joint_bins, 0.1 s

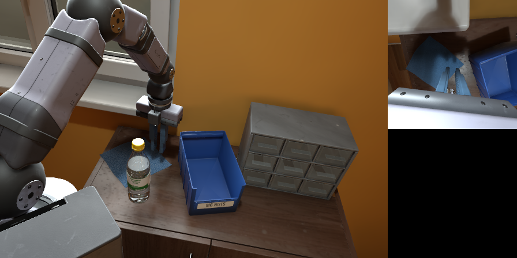R joints 62 44 94 0 41 -5, 277 -407 79, 0 -1 -100, -83 -55 0, 18. Torso joints 852. Camera -328 -14 738, 59 -52 -62, -59 -80 10

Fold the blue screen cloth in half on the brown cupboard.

121 126 131 129 127 163 37 128
